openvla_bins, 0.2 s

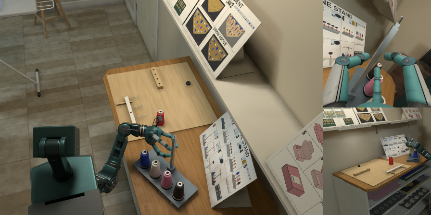R 42 191 1490, 71 53 -46, -70 50 -50, 40, tips 0 -30 152, 24 14 152, -24 14 152. Base. Camera 1440, 4 -67 -74

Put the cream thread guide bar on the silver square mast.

124 125 130 128 128 128 69 128 128 128 128 128 128 128 128 128 128 128 128
